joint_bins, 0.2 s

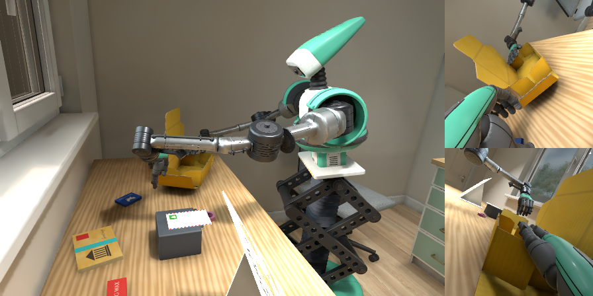R joints 54 44 -58 74 140 -56 -81, 543 -102 13, -3 63 -78, 29 75 59, 30, tips 56 103 74, 26 144 97, 4 154 102, -18 145 97, -41 124 84. L joints 88 37 -67 36 120 -90 -100, 631 277 109, 11 -20 -97, 9 98 -19, 58, tips 15 -12 124, 21 -84 126, 4 -84 125, -12 -84 121, -28 -87 109. Torso joints 197. Base. Camera 408 1104 495, 2 -95 -31, -100 -3 5

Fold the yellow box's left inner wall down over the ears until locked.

128 128 128 128 128 128 128 84 128 128 128 128 128 128 128 128 128 128 128 128 128 128 128 117 128 135 128 134 134 120 154 128 128 128 128 128 128 128 128 128 128 128 128 128 129 128 128 128 128 128
